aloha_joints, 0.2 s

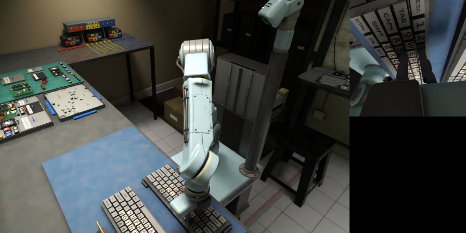R joints -17 16 29 114 -26 61 -55, 371 273 904, -1 -1 -100, 100 0 -1, 20. Torso joints 376. Camera 672 555 1508, -52 -65 -56, -78 62 1
[-0.305, 0.284, 0.501, 1.997, -0.460, 1.065, -0.956, 0.27, 0.376]

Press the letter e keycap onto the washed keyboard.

[-0.305, 0.285, 0.501, 1.996, -0.460, 1.065, -0.956, 0.41, 0.376]
